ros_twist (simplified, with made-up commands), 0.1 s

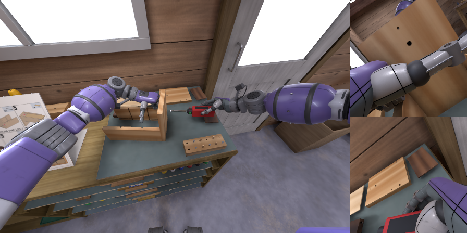R 566 -132 91, -10 89 -44, 91 -11 -41, 35, tips 4 19 123, 22 68 125, 5 72 125, -12 75 122. L 565 77 72, 0 -41 -91, 2 91 -41, 10, tips 123 -19 41, 21 -43 61, 6 -45 60, -11 -52 75. Base. Head 0 49. Camera 159 0 502, 66 0 -75, 0 -100 0

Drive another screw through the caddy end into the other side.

right_twist: {linear: {x: 0.000, y: 0.000, z: 0.000}, angular: {x: 0.00, y: 0.00, z: 0.00}}
right_gripper: {position: 0.020}
right_thumb: {thumb_x: 0.000, thumb_y: 0.000, thumb_z: 0.000}
right_index: {index_x: 0.000, index_y: 0.000, index_z: 0.000}
right_middle: {middle_x: 0.000, middle_y: 0.000, middle_z: 0.000}
right_ring: {ring_x: 0.000, ring_y: 0.000, ring_z: 0.000}
left_twist: {linear: {x: 0.001, y: -0.004, z: 0.004}, angular: {x: 0.00, y: 0.00, z: 0.00}}
left_gripper: {position: 0.009}
left_thumb: {thumb_x: 0.000, thumb_y: 0.000, thumb_z: 0.000}
left_index: {index_x: 0.000, index_y: 0.000, index_z: 0.000}
left_middle: {middle_x: 0.000, middle_y: 0.000, middle_z: 0.000}
left_ring: {ring_x: 0.000, ring_y: 0.000, ring_z: 0.000}
cmd_vel: {linear: {x: 0.000, y: 0.000}, angular: {z: 0.00}}
head: {pan: 0.00, tilt: 0.00}
